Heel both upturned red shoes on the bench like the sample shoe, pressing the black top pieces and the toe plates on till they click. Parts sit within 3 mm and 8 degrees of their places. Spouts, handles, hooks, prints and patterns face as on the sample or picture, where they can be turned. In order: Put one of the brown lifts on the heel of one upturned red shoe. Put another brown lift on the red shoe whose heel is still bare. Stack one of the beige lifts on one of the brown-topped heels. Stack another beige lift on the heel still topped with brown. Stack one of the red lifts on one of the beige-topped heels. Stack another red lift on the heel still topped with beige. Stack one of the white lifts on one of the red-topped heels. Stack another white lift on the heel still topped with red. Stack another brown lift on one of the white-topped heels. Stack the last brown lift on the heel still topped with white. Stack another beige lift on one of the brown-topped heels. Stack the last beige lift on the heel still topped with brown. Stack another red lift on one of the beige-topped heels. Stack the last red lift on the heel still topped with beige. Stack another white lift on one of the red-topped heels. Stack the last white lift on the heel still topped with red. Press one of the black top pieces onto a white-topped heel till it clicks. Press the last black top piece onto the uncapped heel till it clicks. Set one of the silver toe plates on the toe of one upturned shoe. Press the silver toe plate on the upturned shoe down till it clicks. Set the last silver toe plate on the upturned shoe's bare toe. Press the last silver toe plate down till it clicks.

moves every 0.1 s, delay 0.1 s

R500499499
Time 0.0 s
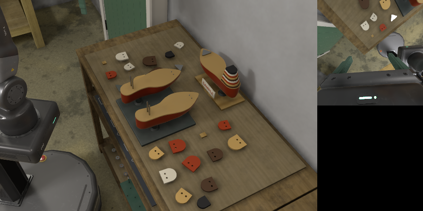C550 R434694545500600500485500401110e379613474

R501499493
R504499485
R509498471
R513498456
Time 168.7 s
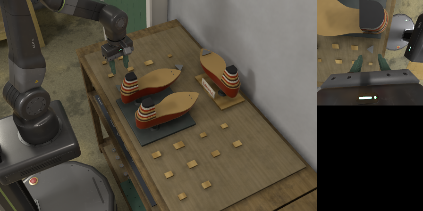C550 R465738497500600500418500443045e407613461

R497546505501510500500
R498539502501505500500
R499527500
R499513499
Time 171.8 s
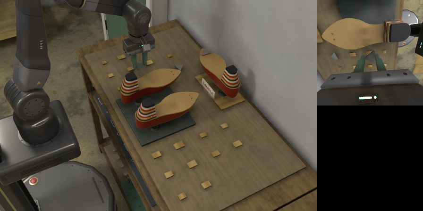C550 R488731498499600500411499454030e420617467

R557502496
R549504497
R538507497
R522509498
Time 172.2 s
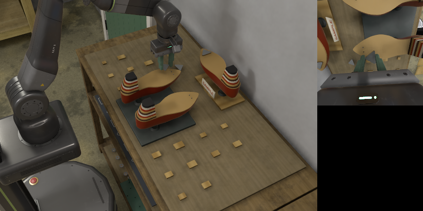C550 R512732496499600500411499454030e437625471

R509510499
R501506500
R499502500500501499500
hold
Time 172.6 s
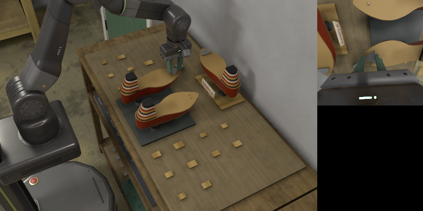C550 R518736496500600500411500454030e443628473

hold
hold
R499500500
R499503500
R498505500
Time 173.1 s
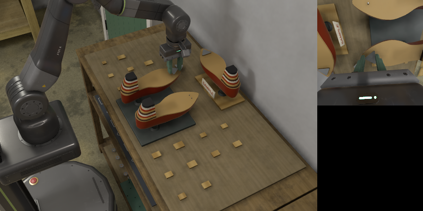C550 R518736496500600500411500455030e443628473

R499505500
R499505499
R499505500
R499506500
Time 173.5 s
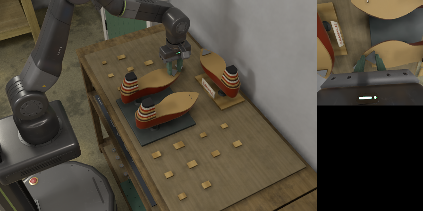C550 R518738496500600500411500455030e443629474

R499508500
R499499500
hold
hold
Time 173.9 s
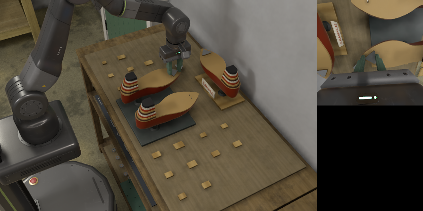C550 R518738496500600500411500455030e444629474

hold
hold
hold
R499500500500500500511
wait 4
